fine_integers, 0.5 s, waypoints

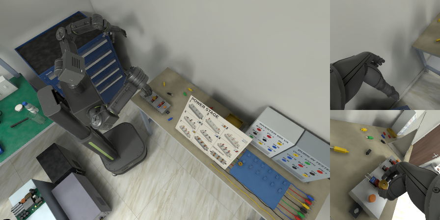R 432 -28 68, 0 0 -100, 39 -92 0, 28, tips 9 20 103, 19 59 105, 3 62 105, -10 57 103, -23 59 92. L 448 331 312, 0 0 -100, -100 0 0, 81, tips 13 10 103, 18 -89 104, 3 -90 105, -11 -90 102, -24 -88 86. Base. Camera 183 -783 1211, 21 42 -88, 83 -55 -7
43226,-2778,6787,-30764,-6294,20,2763,949,2040,10322,1853,5910,10476,292,6216,10504,-1019,5744,10257,-2282,5929,9193,44803,33115,31233,22192,-22197,-6,8060,1264,1037,10329,1773,-8905,10425,335,-8955,10525,-1054,-9012,10210,-2366,-8788,8574,0,0,0

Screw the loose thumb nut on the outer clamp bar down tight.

43224,-2756,6766,-30663,-6774,58,3463,1252,1549,10414,1722,6224,10484,295,6360,10500,-1018,6352,10254,-2280,6459,9188,44817,33143,31220,22191,-22196,-5,8060,1264,1037,10329,1773,-8905,10425,335,-8955,10524,-1054,-9012,10210,-2366,-8788,8574,-1,0,2
